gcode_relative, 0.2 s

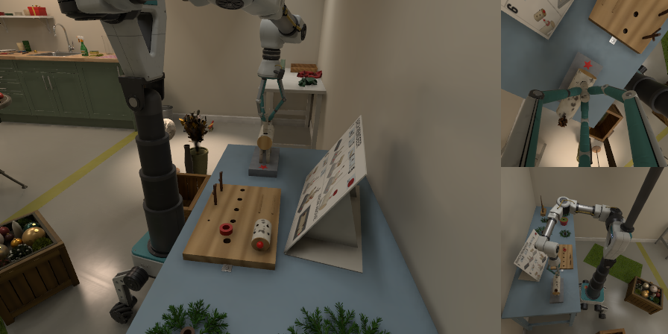R 408 137 197, -5 0 -100, -99 -16 4, 13, tips 0 -12 199, 11 6 199, -11 7 199. Base. Camera 649 -829 511, -26 85 -46, 95 30 1

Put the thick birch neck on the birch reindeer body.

G91 G1 X0.0 Y0.2 Z-4.0 A0.0 B0.0 C0.0 S0.3
